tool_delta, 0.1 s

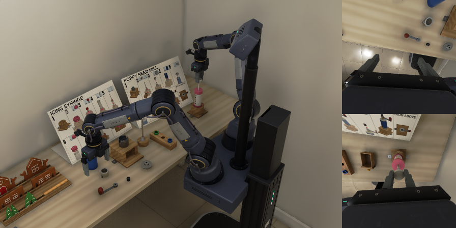R 169 1289 2090, 0 100 0, 61 0 79, 28. L -314 1280 1365, 0 100 0, 60 0 80, 110. Base. Camera 2322, 0 59 81, 100 -1 0

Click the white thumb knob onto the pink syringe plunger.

R500499506500500500472 L500500500 B500500500
